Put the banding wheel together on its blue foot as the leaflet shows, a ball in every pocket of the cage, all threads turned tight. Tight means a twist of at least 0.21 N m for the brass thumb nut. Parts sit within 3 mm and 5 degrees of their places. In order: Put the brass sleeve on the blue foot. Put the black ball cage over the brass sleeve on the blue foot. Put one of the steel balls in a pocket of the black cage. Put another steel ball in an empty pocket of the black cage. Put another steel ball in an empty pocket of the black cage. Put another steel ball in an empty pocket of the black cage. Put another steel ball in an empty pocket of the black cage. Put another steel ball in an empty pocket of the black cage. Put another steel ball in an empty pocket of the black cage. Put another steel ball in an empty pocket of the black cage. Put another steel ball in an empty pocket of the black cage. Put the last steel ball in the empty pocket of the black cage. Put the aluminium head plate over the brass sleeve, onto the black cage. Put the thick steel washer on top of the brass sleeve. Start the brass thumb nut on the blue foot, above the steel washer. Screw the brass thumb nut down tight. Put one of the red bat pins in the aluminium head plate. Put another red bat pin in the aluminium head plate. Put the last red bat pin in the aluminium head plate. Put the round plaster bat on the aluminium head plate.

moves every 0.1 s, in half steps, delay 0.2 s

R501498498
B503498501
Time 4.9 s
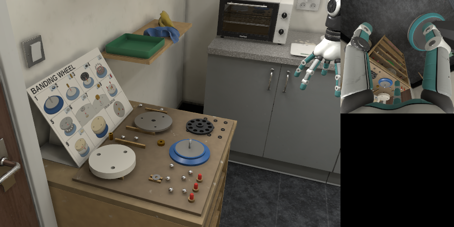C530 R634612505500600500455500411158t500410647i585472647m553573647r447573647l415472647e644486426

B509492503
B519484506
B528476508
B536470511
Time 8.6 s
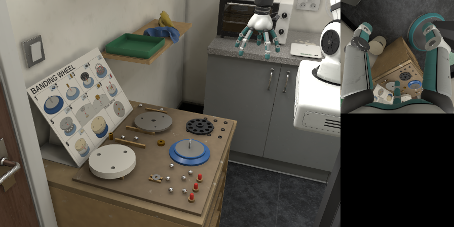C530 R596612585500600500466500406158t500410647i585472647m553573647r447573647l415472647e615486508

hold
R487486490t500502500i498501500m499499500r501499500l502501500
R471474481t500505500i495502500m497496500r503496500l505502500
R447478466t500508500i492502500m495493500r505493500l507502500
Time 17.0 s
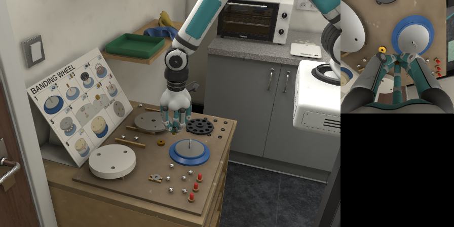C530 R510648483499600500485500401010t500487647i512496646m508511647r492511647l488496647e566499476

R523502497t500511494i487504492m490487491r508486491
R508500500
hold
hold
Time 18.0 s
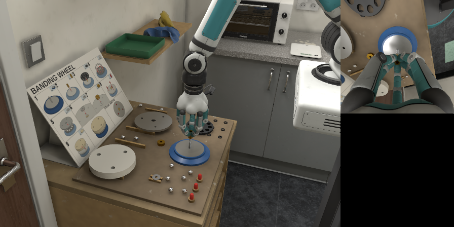C530 R521649480500600500485500401010t500487647i512496646m508511647r492511647l488496647e570496474

R501504501
R504504501
R504504501
R501504501
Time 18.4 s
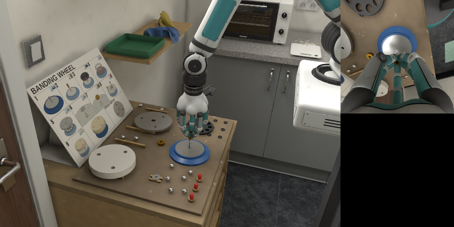C530 R521649480500600500485500401010t500487647i512496646m508511647r492511647l488496647e569496475

R501504501
R503506500
R503504500
hold
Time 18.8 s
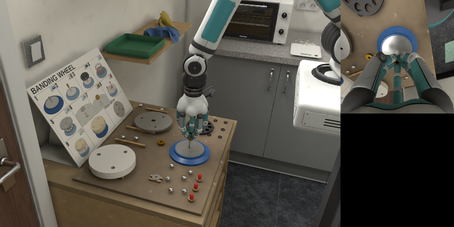C530 R521650480500600500485500401010t500487647i512496646m508511647r492511647l488496647e568497475

hold
R503508503
R503516503
R501520501
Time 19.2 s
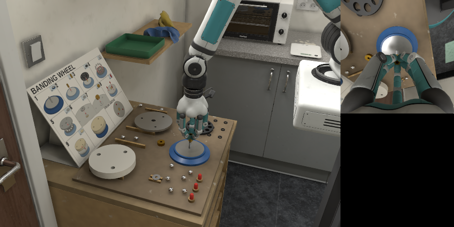C530 R521651480500600500485500401010t500487647i512496646m508511647r492511647l488496647e568498475

R503520500
R503520500i486505491m490486490r508485490l515507490
R504518501t500509496i489504494m492489493r506488493l512505493
R504516501t500503499i496501498m497496498r502496498l504502498
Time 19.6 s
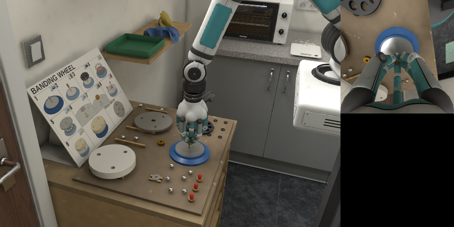C530 R521656480500600500485500401010t500487647i512496646m508511647r492511647l488496646e564501475

R503514500t500500499i501500500m500501500r500501500l499500500
R503508500t500500499
Rt500499499m501501499r500501499
Ri501500500m501501500r499501500l500500499
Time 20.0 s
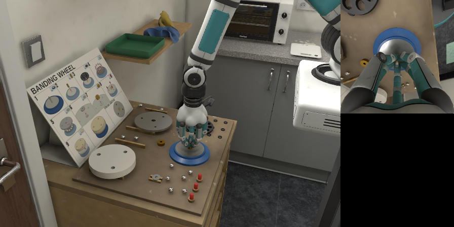C530 R521660480500600500485500401012t500486647i512496646m508511647r492512647l486495647e562503475

Rt500497500i503499500m502502500r498502500l498499500
Rt500493500i507498500m504505500r496505500l494498499
Ri506498500r497504500l493498500
Rt500497500m502503500r498502500l496499500
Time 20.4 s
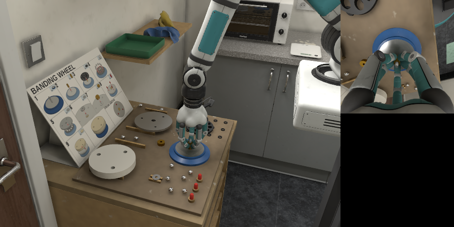C530 R522660480500600500485500401020t500482647i516495646m510514647r490515647l484494646e562504475

hold
hold
R501490501
R501484501
R503480503
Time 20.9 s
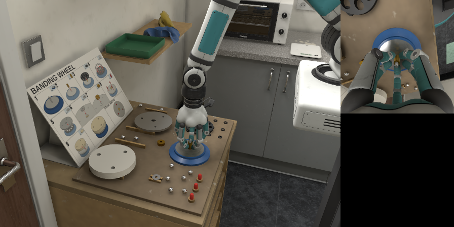C530 R522660480500600500485500401026t500479647i520494646m512517647r488517647l480493646e562504475

R503482503
hold
hold
hold
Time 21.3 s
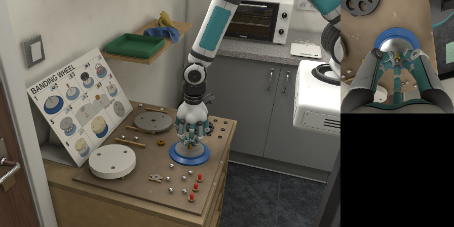C530 R522657480500600500485500401026t500479647i520494646m512517647r488517647l480493646e564501475

R503498500
Ri501500501
Rt500490503i513496505m506508503r494508503l487496505
Rt500469506i544486506m519526506r481526506l462488507
R501498501t500450505i574476493m532544504r473537505l429477495
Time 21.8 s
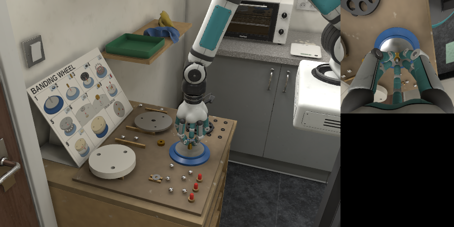C530 R522656480500600500485500401027t500479647i521493647m513517647r488517647l479493647e564501475

Rt500449498i572476481m532545497r471539499l430477484
Rt500464494i546485481m523532493r475533493l448483478
Rt500479494
Ri511496491l486496489
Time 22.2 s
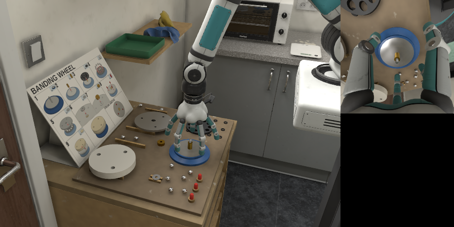C530 R521656480500600500485500401134t500423651i595469642m545562651r458557652l407470644e564501475

Ri507498493
R503496503t500506500m500499500r501500500
R506488508500506500500t500511500m497496500r504496500l499499499
R507480518500514500500t500512500i502499499m495493500r506493500
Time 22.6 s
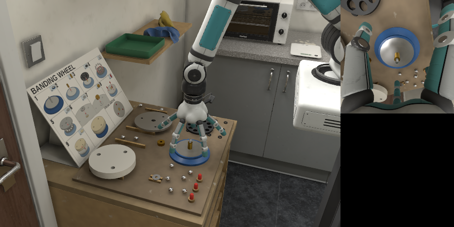C530 R521656480500600500485500401158t500409647i610464631m553573647r447572646l388464630e564501475

R513480538500522500500t500510500m494492500r506492500
R519486558500528500500t500507500m494492500r506492500
R522492569500530500500t500505500m494492500r506492500
R524498573500532500500t500504499m495493499r502496499
